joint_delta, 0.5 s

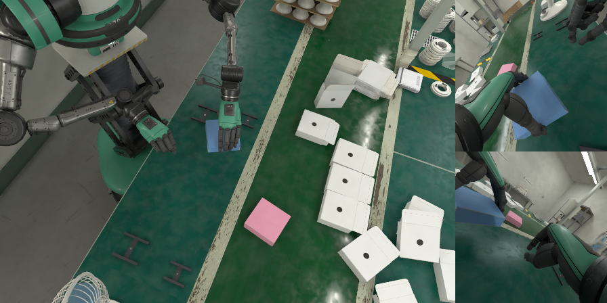R joints 41 50 -81 126 -24 -74 90, 449 -101 115, 50 1 -87, 87 1 50, 0, tips 15 36 124, 16 57 125, 7 43 75, -10 40 66, -21 39 60. L joints 54 41 -64 95 63 -50 2, 523 70 102, -2 -8 -100, -70 71 -5, 96, tips 15 16 120, 21 -112 121, 4 -109 123, -13 -107 122, -28 -107 100. Torso joints 292. Base. Camera 913 -411 1039, -30 41 -86, 74 67 6

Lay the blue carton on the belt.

R499500499503498497499501t500500499i500500500r500500501l501500500 L499504501505499500502500t499495501i500508503m501502501r500504501 B564470500
